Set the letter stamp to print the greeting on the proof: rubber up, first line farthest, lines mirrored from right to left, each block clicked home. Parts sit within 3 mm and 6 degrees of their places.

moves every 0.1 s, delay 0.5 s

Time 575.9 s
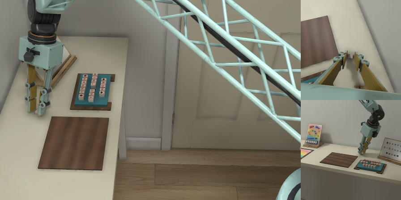C545 R403750496483593466410500544031e482595463

hold
hold
R500499500
R500494500
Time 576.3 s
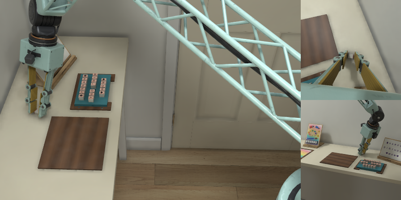C545 R403751496483593466410500545031e482595463

R500486500
R504477499500497500500
R510474496500493499500
R518482494500488499500
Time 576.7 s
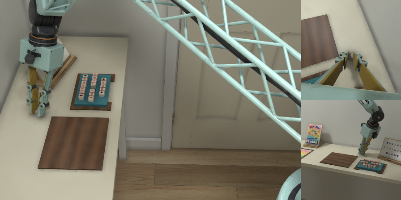C545 R403751496483593466410500545021e482595463

R526494492500483499500
R529501491499481499500
R530501491499480499500
R529501490499480498500
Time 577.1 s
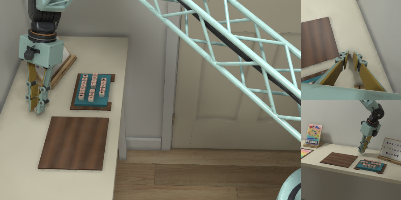C545 R404746496483593466410499543021e483591462

R529501490499480498500
R529501490500480498500
R529500491500480498500
R529500491500480498500
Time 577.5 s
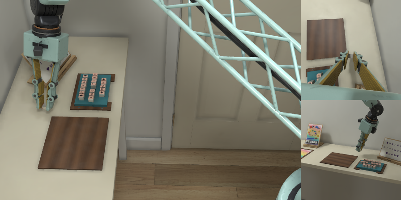C545 R415741492491593464402498519021e486583461

R529500491500480498500
R529501490500480499500
R529501490500480498500
R529500491500480498500
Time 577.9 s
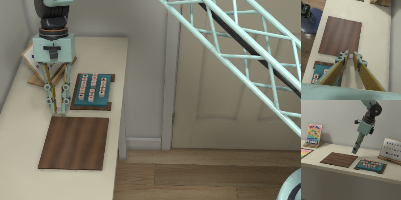C545 R428741488502593463400498491021e487580460

R529500491500480498500
R529501491500480499500
R529502491500481499500
R527506492500482498500
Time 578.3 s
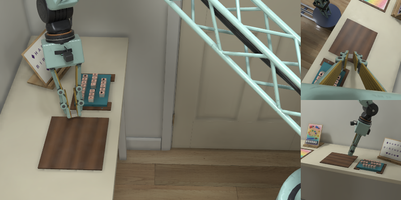C545 R438741485511593465406498466021e488576459

R523511493500484498500
R513514496500490498500
R505514498
R500509499
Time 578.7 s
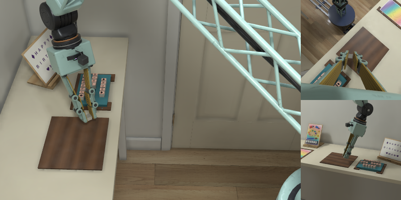C545 R451741480520593470419498441021e488571456

R500504500
hold
hold
R500504500
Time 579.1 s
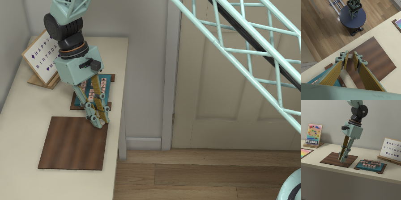C545 R460745478527593475434499425021e487570454

R499507500
R499507500
R500503500501500500510
R500501500501500501500
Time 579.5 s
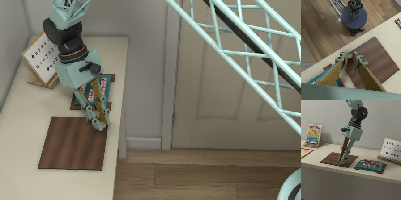C545 R460748478528593475434500425021e486572454

hold
hold
hold
hold
